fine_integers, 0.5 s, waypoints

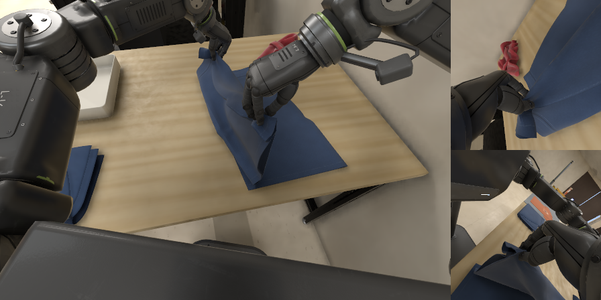R 340 -17 225, -4 9 -99, -33 94 10, 0, tips 9 30 105, 18 39 104, 3 42 107, -11 39 102, -23 40 92. L 677 117 113, 15 24 -96, -51 85 13, 0, tips 13 -32 105, 18 -45 106, 1 -43 105, -11 -38 102, -24 -73 92. Base. Head 8 58. Camera 123 10 464, 52 7 -85, 14 -99 0
33982,-1748,22479,5174,-30757,-1550,0,936,2977,10455,1812,3905,10447,286,4182,10691,-1083,3857,10227,-2280,4005,9206,67703,11653,11338,-7622,28153,2842,0,1335,-3192,10488,1760,-4456,10592,116,-4287,10469,-1086,-3804,10194,-2360,-7333,9228,0,0,0,1407,10127

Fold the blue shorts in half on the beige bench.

34179,-2361,19069,5050,-30635,-2182,0,1747,6684,8371,1443,1989,9340,465,2861,9907,-1060,3823,10186,-2266,4091,9204,67688,11609,10570,-7622,28179,2874,0,1755,-6822,8338,1577,-2299,9483,388,-3352,9953,-1076,-3762,10169,-2312,-7372,9199,-9,-17,0,1437,10125
